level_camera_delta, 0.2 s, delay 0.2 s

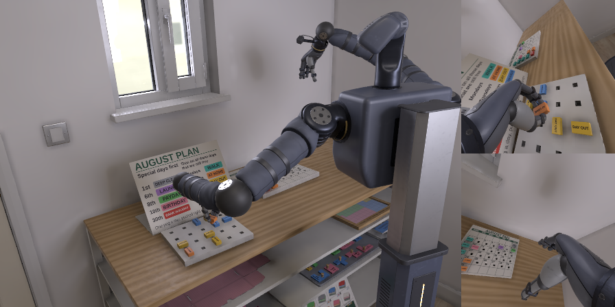R 333 229 1572, 0 100 0, -29 0 96, 96, tips 15 -12 123, 21 106 124, 4 106 125, -13 107 122, -28 104 102. L -111 655 1132, 3 100 7, -51 7 -86, 18, tips 14 -30 124, 23 -63 125, 7 -63 125, -10 -43 56, -22 -42 51. Base. Camera 745, -2 34 94, 100 6 0

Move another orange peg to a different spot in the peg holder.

R500500500 L553508463499547499485t501488497i499505499m499504498r500500500l501500500 B500500500
